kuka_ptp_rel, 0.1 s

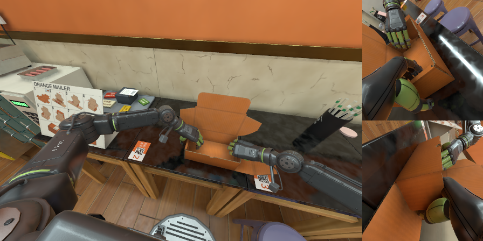R joints 50 62 -73 110 92 -23 -71, 473 -157 19, 56 16 -81, -2 98 19, 0, tips 15 39 124, 21 52 124, 4 52 125, -13 52 122, -29 53 110. L joints 70 39 -83 98 94 -51 -43, 456 55 29, 11 -3 -99, 3 100 -3, 56, tips 15 -11 124, 21 -82 125, 4 -82 125, -13 -82 122, -28 -84 109. Torso joints 337. Base. Camera 100 19 550, 70 17 -70, 23 -97 0

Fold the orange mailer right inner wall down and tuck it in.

L: PTP_REL {A1 0.12, A2 -1.31, A3 0.10, A4 -2.34, A5 2.01, A6 -2.18, A7 -0.73}
L: GRIP(56.2)
